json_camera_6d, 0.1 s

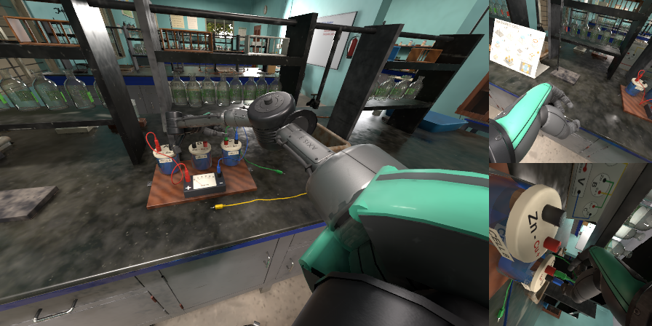R -84 -127 689, 87 21 44, -27 -54 79, 17, tips 15 25 124, 15 69 126, 7 44 74, -10 40 66, -21 39 59. L -497 176 151, 37 23 90, 82 37 -43, 16, tips 15 -25 124, 15 -69 126, 6 -44 74, -10 -40 66, -22 -39 60. Base. Head -41 33. Camera 479, 5 -80 -59
{"right": {"position": [-0.084, -0.127, 0.689], "rotation": [-0.408, 0.813, 0.416, -0.273, -0.543, 0.794], "gripper": 0.017, "thumb": [0.015, 0.025, 0.124], "index": [0.015, 0.069, 0.126], "middle": [0.007, 0.044, 0.074], "ring": [-0.010, 0.040, 0.066], "little": [-0.021, 0.039, 0.059]}, "left": {"position": [-0.497, 0.176, 0.151], "rotation": [0.435, -0.899, 0.056, 0.821, 0.370, -0.434], "gripper": 0.016, "thumb": [0.015, -0.025, 0.124], "index": [0.015, -0.069, 0.126], "middle": [0.006, -0.044, 0.074], "ring": [-0.010, -0.040, 0.066], "little": [-0.022, -0.039, 0.060]}, "base": [0.000, 0.000, 0.000], "head": [-0.715, 0.577]}

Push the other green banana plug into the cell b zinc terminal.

{"right": {"position": [-0.090, -0.129, 0.685], "rotation": [-0.408, 0.813, 0.416, -0.273, -0.543, 0.794], "gripper": 0.016, "thumb": [0.015, 0.025, 0.124], "index": [0.015, 0.068, 0.125], "middle": [0.007, 0.044, 0.074], "ring": [-0.010, 0.040, 0.067], "little": [-0.021, 0.040, 0.059]}, "left": {"position": [-0.498, 0.173, 0.153], "rotation": [0.450, -0.891, 0.061, 0.811, 0.380, -0.445], "gripper": 0.016, "thumb": [0.016, -0.025, 0.124], "index": [0.016, -0.068, 0.126], "middle": [0.006, -0.044, 0.074], "ring": [-0.010, -0.041, 0.066], "little": [-0.022, -0.039, 0.059]}, "base": [0.000, 0.000, 0.000], "head": [-0.714, 0.577]}
